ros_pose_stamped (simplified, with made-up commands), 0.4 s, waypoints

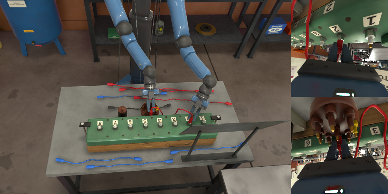R 656 210 949, 67 19 -71, -27 96 1, 17. L 690 448 988, 63 -24 -74, 34 94 -2, 18. Base. Camera 1406 258 2038, -61 -7 -79, -18 98 5
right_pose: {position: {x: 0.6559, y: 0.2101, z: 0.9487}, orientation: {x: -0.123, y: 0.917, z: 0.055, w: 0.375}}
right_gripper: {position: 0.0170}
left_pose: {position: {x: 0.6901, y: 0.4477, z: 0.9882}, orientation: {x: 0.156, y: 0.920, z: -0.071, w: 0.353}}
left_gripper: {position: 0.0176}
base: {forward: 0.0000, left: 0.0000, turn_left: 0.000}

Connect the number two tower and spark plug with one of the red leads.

right_pose: {position: {x: 0.6562, y: 0.2107, z: 0.9447}, orientation: {x: -0.125, y: 0.926, z: 0.048, w: 0.353}}
right_gripper: {position: 0.0320}
left_pose: {position: {x: 0.6895, y: 0.4476, z: 0.9841}, orientation: {x: 0.154, y: 0.927, z: -0.076, w: 0.332}}
left_gripper: {position: 0.0286}
base: {forward: -0.0001, left: 0.0000, turn_left: 0.000}
